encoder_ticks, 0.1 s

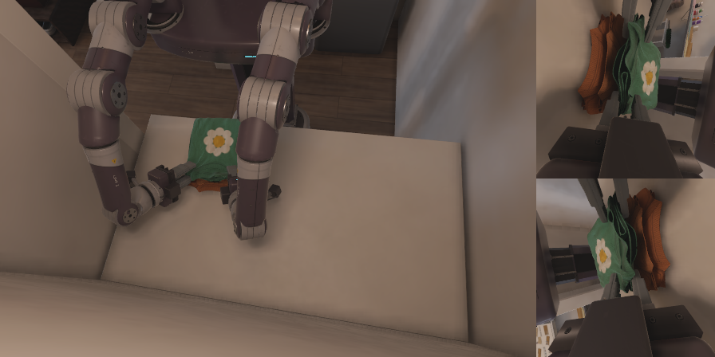R joints 0 86 -4 61 -155 -89 90, 416 -97 70, -71 42 -56, 61 0 -79, 25. L joints -7 84 -1 59 -149 -87 94, 414 25 69, -70 -43 -57, -63 -1 78, 25. Torso joints 764. Base. Camera 706 249 916, -32 -14 -94, -14 99 -9
2047,3021,1999,2743,285,1030,3073,25,1965,3003,2038,2722,352,1060,3113,25,764,0,0,2048

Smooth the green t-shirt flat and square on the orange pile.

2047,3024,1998,2739,284,1027,3074,25,1966,3004,2037,2720,352,1059,3114,25,764,0,0,2048
